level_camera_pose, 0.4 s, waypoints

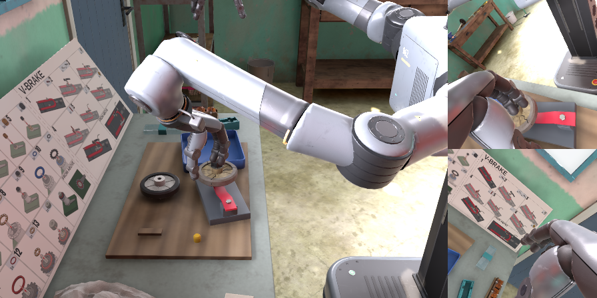R -15 249 1145, 0 100 0, -100 0 3, 96, tips 17 -13 122, 29 106 123, 6 107 125, -18 107 121. L -40 448 728, 0 100 0, -60 0 -80, 54, tips 17 -11 124, 27 -81 125, 6 -81 125, -13 -40 66. Camera 581, -1 49 87, 100 1 0
R496562536500600500400500503096t500500500i500500500m500500500r500500500 L490612432500600500440500420054t500500500i500500500m500500500r500500500

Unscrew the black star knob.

L492611443500600500403500477042t500495499i500504499m500504499r500499500
